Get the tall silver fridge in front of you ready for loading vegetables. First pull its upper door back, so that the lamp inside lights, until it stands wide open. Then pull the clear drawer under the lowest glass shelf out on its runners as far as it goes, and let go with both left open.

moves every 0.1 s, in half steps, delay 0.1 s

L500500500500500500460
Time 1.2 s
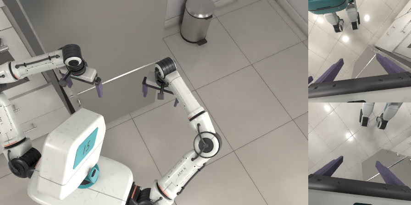C565 R519779382500600500405500531128e554725316 L438773389500600500405500531128e367719367

R512506486 L497512508501510501460
R530516462 L492530521505524506460
R545524445 L490546531508534509460
R551528437 L489556538509542510460
R552528433 L486566540511548512460
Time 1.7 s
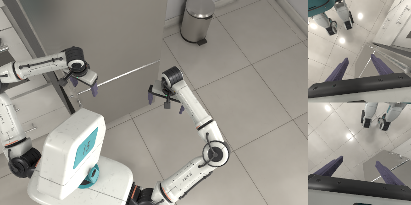C565 R528784371500600501405500531128e564728306 L436783395495600506416493554078e367724370

R554528431e547524430 L486570540514550512462e495522513
R555530430e543528428 L486572538516550512500
R555530430e540534428 L484574536518548513500
R555530430e534538428 L486578535518548513500
R555528433 L486580532519548512500
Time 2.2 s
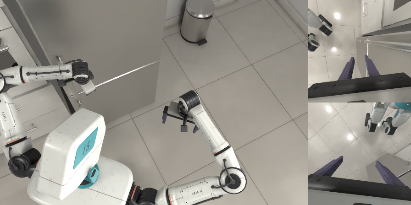C565 R543793352500600501405500531128e577738285 L431804406489596524452473584040e366731374

R554528431 L483580526521548511500
R555530430 L483580523522548512500
R555530430 L484580521524546514500
R557530432 L485578516524546514500e487530507
R555528433 L484576512525546512500e481544506
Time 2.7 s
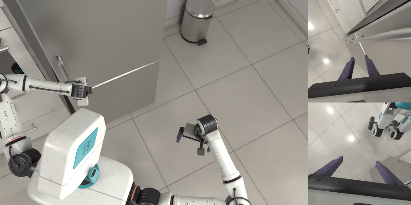C565 R559801332500600501405499531128e582754263 L427826412494588548498452588040e361741376

R552528433 L483572511528544512500e469568507
R548526440 L481568506528542512500e462582503
R542522448 L480562502531542513500e455588493
R536518456 L480554499533542513500e453582484
R530516462e492514480 L480546499533540513500e449578474
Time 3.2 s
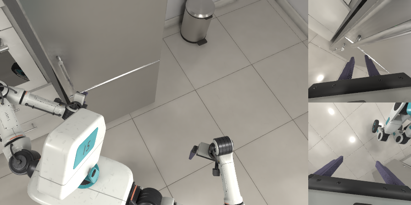C565 R572808317499600501405499531128e579769247 L422845413508571570538433564040e350762375

R519510474e491522481 L480538496535540514500e445572461
Re497520497 L478530493536538513500e442564452
R501498501 L478518493539536513500e444550448
L475514493540536514500e448540444
L475506493540534514500e450530443
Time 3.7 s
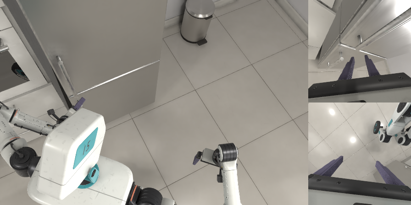C565 R574809313500600500405500531128e578772245 L415853411527546584564426520040e336778363

L475496493540532514500e456518446
L475486493542530516500e462510450
L473480492545530516500e469506455
L473476492545528516500e473502459
L473472492543526517500
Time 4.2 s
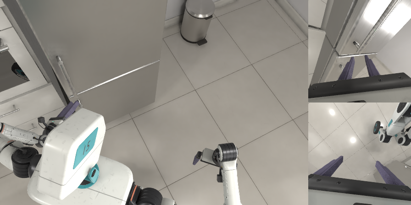C565 R574809314500600500405500531128e578772245 L407849408547517587574440472040e326781349

L475466493545526519500
L473462495545524519500
L473460495545522519500
L475460496543520517500
L478462496540518517500
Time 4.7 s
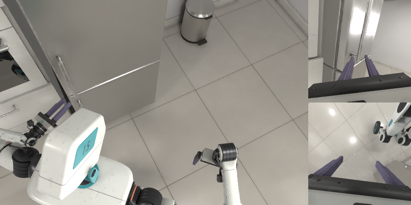C565 R574809313500600500405500531128e578772245 L400839407565493576572474436040e322778344

L480464496535514514500
L482470498529510511500
L486476499525508510500
L492484500517506506500
hold
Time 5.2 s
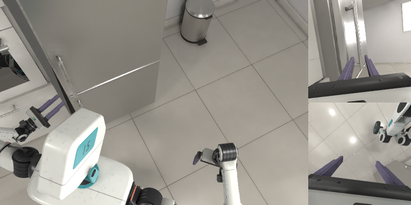C565 R574809314500600500405500531128e578772245 L395832406573483566567500426040e321776342

hold
L503500503
L521498516
L541496533
L554494540
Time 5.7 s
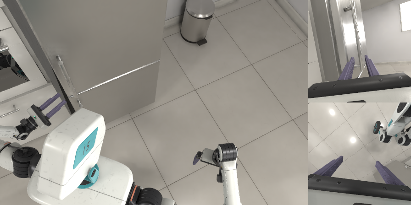C565 R574809313500600500405500531128e578772245 L400832410573482566567500426040e322777344

L552494542
L547496539
L540500534
L533500527
L525500521
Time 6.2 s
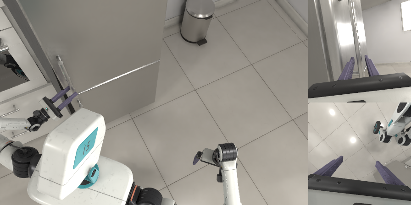C565 R574809314500600500405500531128e578772245 L412831420573482566567500426040e327781351

L514500512
L504500504
hold
L500500500
L500500500500500500460
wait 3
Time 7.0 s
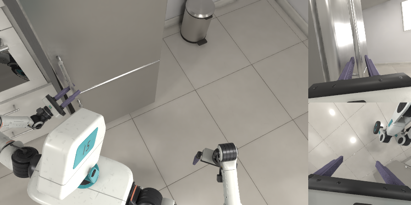C565 R574809314500600500405500531128e578772245 L414831421573482566567500426040e328782352

hold
hold
hold
L506500492
L511500485
R501500499 L514500479
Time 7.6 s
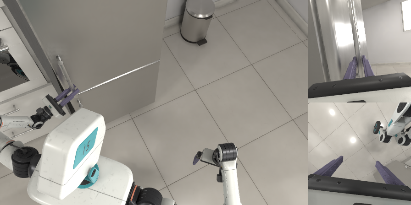C565 R574809314500600500405500531128e578772245 L414831421573482566567500426021e328782352

L521500473
L527500464
L533500453
L543500444
L546500441
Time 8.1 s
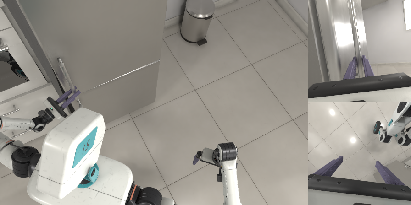C565 R574809314500600500405500531128e578772245 L417831416572482567568500427021e328783351

L548500445
L550500445
L556500440
L558500441
L560500444e525530518
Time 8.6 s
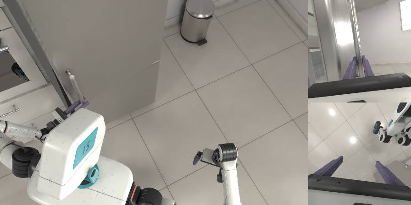C565 R574809313500600500405500531128e578772245 L431831401572482567568500427022e331789353

L560500447e530532521
L563500450
L561500454
L548500464
L531500477
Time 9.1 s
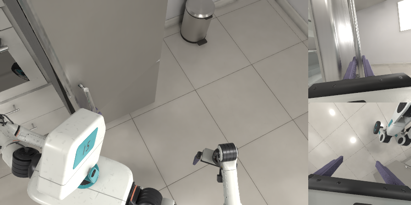C565 R574809313500600500405500531128e578772245 L448831387573482567568500426022e340799358

L515500489
hold
hold
L499500499500502500513
L496502496
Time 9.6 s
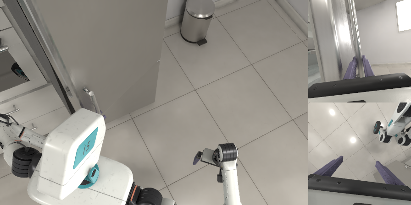C565 R574809313500600500405500531128e578772245 L451831385573482566567500426021e341801358

L488502490
L478504479
L469504466
L462504462
L447504454500498500500e473486479
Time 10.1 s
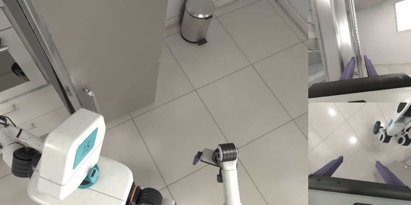C565 R574809313500600500405500531128e578772245 L445831379574483565566500425034e337799354

L431502452e466476475
L417500478e457458469
L408500512500498500500
L411500542
L420500560501498499500
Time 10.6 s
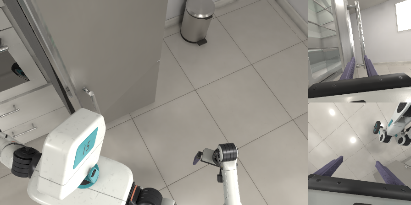C565 R574809313500600500405500531128e578772245 L424832375573484567568500426034e325786346

L435500568501496499500
L449500569
L465498565
L475500556
L487500533
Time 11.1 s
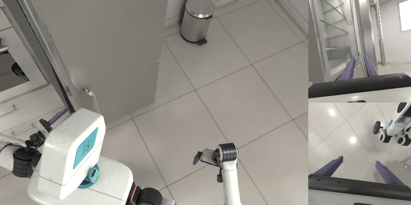C565 R574809313500600500405500531128e578772245 L409832392572482567568500427034e322779342

hold
L500500500500498500500
hold
L504500502500498500465
L518498511
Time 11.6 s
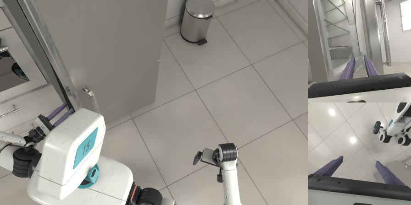C565 R574809313500600500405500531128e578772245 L408832395571482568569500428034e322779343

L533496518
L540496520
L540496520
L535496520
L531498515
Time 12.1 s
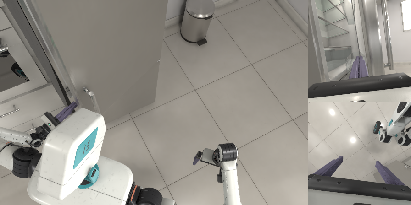C565 R574809313500600500405500531128e578772245 L417831400571482568569500428000e325783347

L523498501
L517498489499502501500e505500509
L515496484499504501500
L516494482500506500500
L521494478500506500500
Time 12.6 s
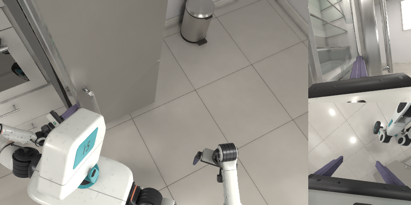C565 R574809313500600500405500531128e578772245 L423830399572483567568500427000e327783349

L527492473500508500500
L532490470500510500500
L537490469499512501500
L543486464500514500500
L550484460500516500500
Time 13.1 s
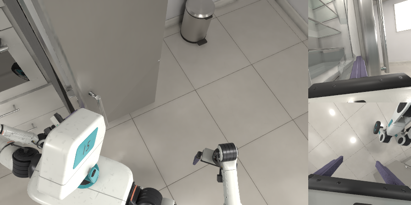C565 R574809313500600500405500531128e578772245 L431828392578484561561500421000e327784350

L558484457499516501500
L567480457499516501500
L575480455499518501500e523512528
L584478455499520501500
L591476457499520501500
